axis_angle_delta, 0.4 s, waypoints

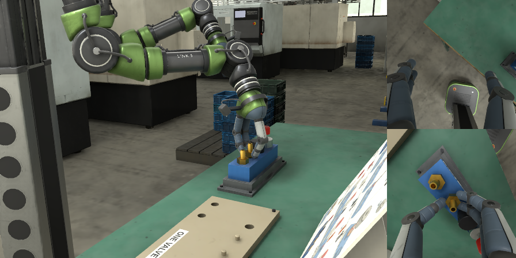R 517 -165 80, 0 0 -100, -45 89 0, 18, tips 0 -18 144, 12 17 146, -12 17 146. L 507 236 219, 37 7 -93, 8 -100 -4, 126, tips 0 75 145, 12 -74 147, -12 -74 147. Base. Camera 376 -1107 397, 0 97 -26, 100 -1 -3

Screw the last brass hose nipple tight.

right position: 0.0 0.1 -0.1; rotation: 0.01 0.00 1.00 26.4; gripper: 2.6; thumb: 0.0 -0.3 0.0; index: 0.0 0.4 0.0; middle: 0.0 0.3 0.0
left position: 0.0 0.0 0.0; rotation: 0.99 -0.16 -0.02 0.1
base: 0.0 0.0 0.0
